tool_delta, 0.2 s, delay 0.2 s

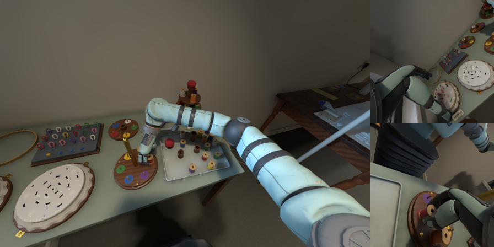R -104 467 256, 0 100 0, -43 0 -90, 20, tips 12 24 104, 20 57 105, 5 56 105. L -487 180 -24, 0 100 0, 33 -1 -95, 81, tips 13 10 103, 18 -89 104, 3 -90 105. Base. Head -20 31. Camera 519, 6 71 70, 100 -9 0

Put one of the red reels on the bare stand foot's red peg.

R501500506500500500504t500498500i500503500m500503500 B500500500
